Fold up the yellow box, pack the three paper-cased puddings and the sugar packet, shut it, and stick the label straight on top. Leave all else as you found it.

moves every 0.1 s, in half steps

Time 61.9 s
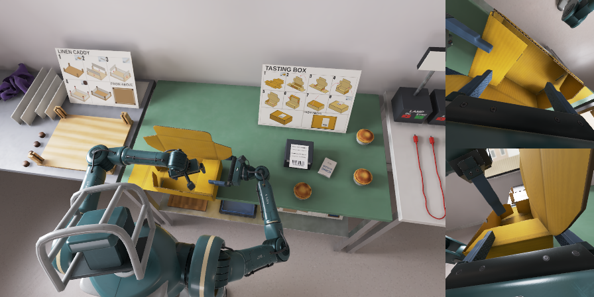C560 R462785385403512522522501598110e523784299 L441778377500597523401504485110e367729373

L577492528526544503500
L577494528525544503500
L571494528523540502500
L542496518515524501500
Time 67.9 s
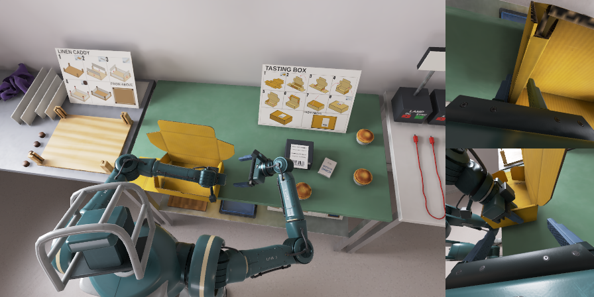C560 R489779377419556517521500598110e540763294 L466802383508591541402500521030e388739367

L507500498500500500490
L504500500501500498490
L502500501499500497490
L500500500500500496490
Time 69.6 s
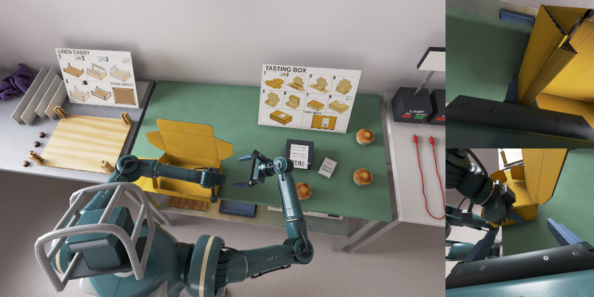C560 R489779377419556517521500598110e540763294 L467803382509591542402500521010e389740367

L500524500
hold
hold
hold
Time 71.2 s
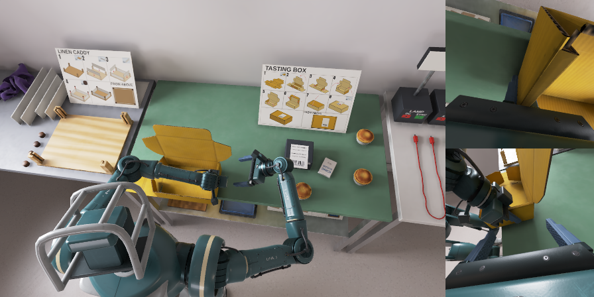C560 R489779377419556517521500598101e540763294 L467803380507591542401500517014e390740367

R500500500500500500460
R500500500500500500460
R500500500500500500460
R500500500500500500460
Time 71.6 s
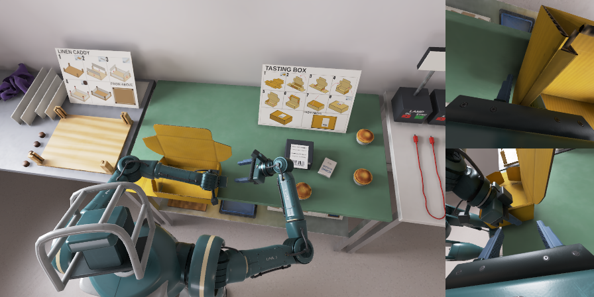C560 R489779377419556517521500598065e540763294 L467803380507591542401500517028e390740367

R500500500500500500462
hold
hold
hold
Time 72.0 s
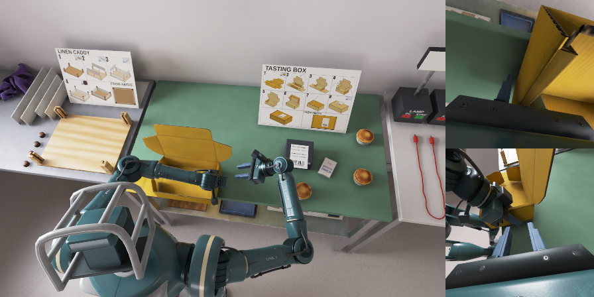C560 R489779377419556517521500598031e540763294 L467803380507591542401500517028e390740367

hold
hold
L500492500
L500452496e500470504
L495408490e495446509
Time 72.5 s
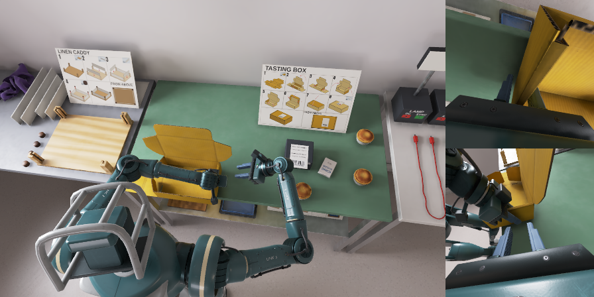C560 R489779377419556517521500598032e540763294 L467799380507591542401500517028e390738367

L479392482e478440513
L460402477
L437422479494492493500
L421442482488480485500
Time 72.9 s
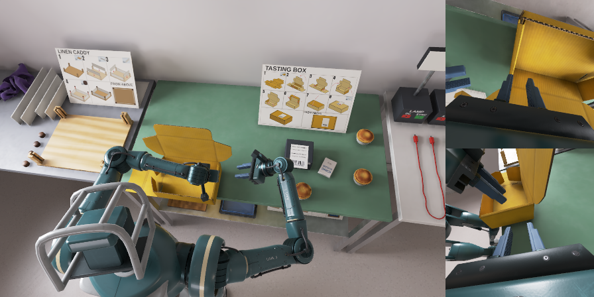C560 R490779377419556517521500598032e540763294 L458778375508591540401502514028e381727371

L421468488482470479500
L431486496477464475500
L438496501476462472500
R495498496499500497500 L441498504476460472500e411528499
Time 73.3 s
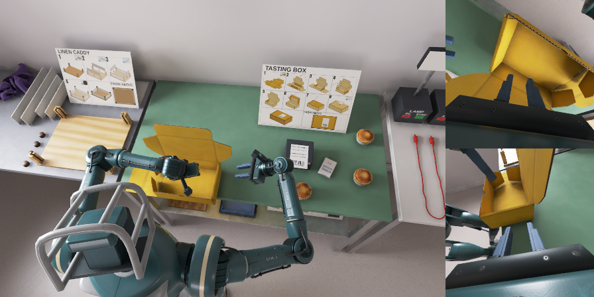C560 R490779377419556517521500598032e540763294 L443773374517594530403522488028e361731374

R479484471498500489500 L442498502476460474500e413522493
R457468448496500475500 L442496502478462473500
R433462452492498463500 L442496502478464473500
R414466468492498459500 L443494504476462472500
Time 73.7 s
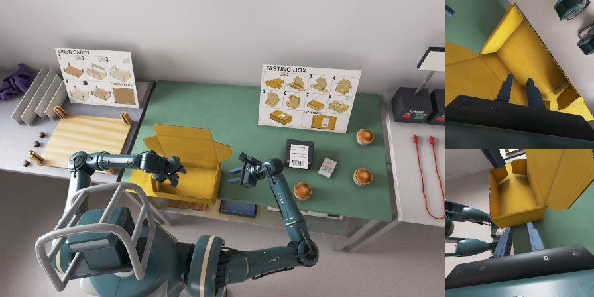C560 R480773369430570515520499598032e543758293 L430772374530593520418536456028e341737371

R404476484491498460500 L443496504476462472500
R400484495494498466500 L443494504478462473500
R395492506495500473500 L443494504478462473500
R394500516495500479500 L443496504476464472500
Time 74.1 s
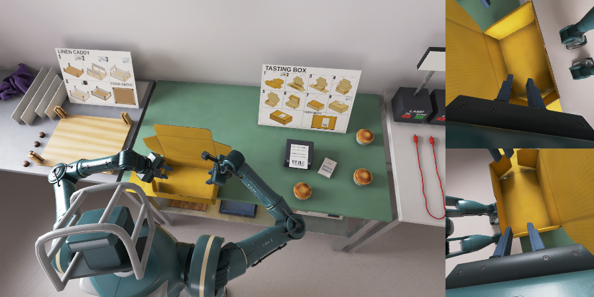C560 R458770367451587510519499598032e533757316 L417770375545588515444541428028e321743362

R394504521496500482500 L442500506476464472500
R394506521496500482500 L443504509478462473500
R392506520495498483500 L443510509478462473500
R394506522497498484500 L443514509478464473500
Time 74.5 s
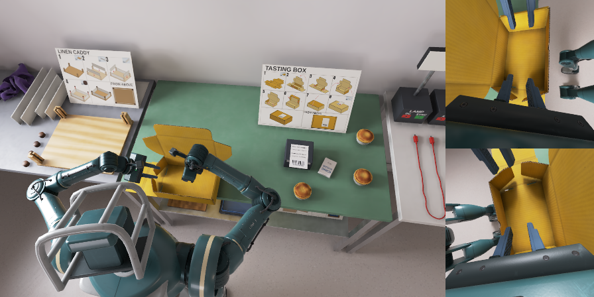C560 R434771372464593506518500598032e513754338 L405771376558580516476535410028e303745346

R394506522498500482500 L443522511478464473500
R394506521498500482500e396454557 L442530513476462472500
R394510522497500484500e396454545 L442538513476462472500
R396514528498500489500e390468532 L441542515478464473500
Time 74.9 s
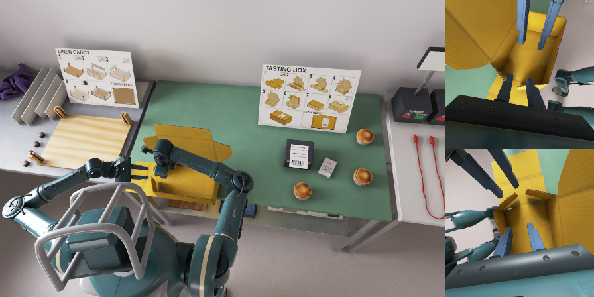C560 R411773377477597504517500598032e490746350 L392778379569569521510520403028e290741328

R397524530499500491500e389482519 L441552515478464473500
R403534532500500494500 L443562515480464473500
R421548530499500497500 L457584514485474482500
R443562526 L473600509493486491500
